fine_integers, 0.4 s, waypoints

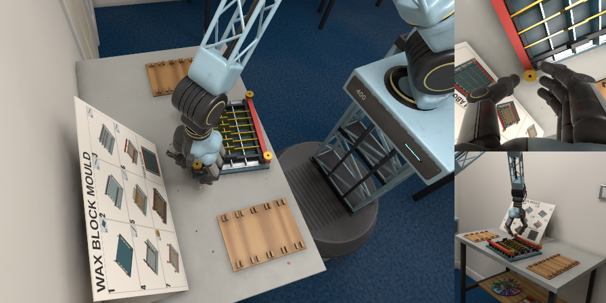R 657 -100 869, 0 -1 -100, -74 67 0, 38, tips 0 -33 175, 30 28 178, 0 29 178, -30 27 178. Camera 836 243 1610, -32 -40 -86, -88 46 11
65713,-9985,86868,12646,-28694,56,3822,0,-3293,17528,3034,2772,17755,0,2859,17791,-3034,2749,17765

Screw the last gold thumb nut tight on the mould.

65514,-9923,86852,15695,-27151,64,3808,0,-3222,17567,3034,2972,17755,0,2911,17786,-3034,2920,17807
